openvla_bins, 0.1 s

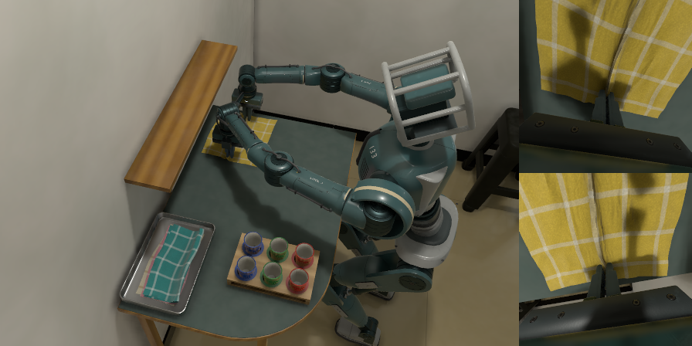R -47 -219 1826, -2 62 79, -97 -20 14, 4. L -108 -69 1705, -2 62 79, 97 20 -13, 2. Base. Camera 2064, 2 -62 -78

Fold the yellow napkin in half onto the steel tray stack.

128 127 127 127 126 129 14 128 127 127 128 127 129 14 128 128 128
